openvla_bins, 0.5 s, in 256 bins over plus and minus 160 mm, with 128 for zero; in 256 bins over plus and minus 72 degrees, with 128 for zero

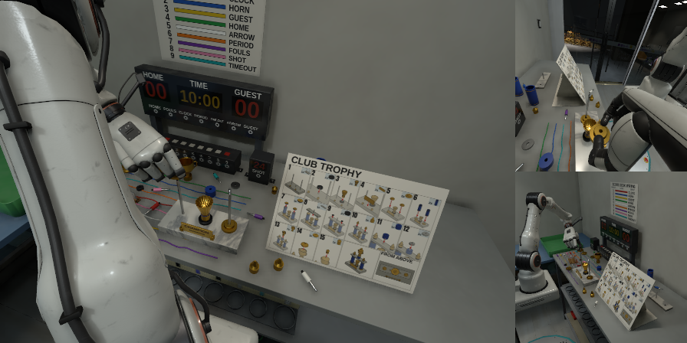R -227 1 660, 25 59 77, 68 46 -57, 12, tips 26 43 154, 25 89 157, 9 63 94, -14 59 84, -31 58 76. Base. Camera 634, 8 -78 -62

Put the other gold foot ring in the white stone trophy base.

127 134 133 128 128 128 0 128 128 128 128 128 128 128 128 128 128 128 128 128 128 128 128 128 128
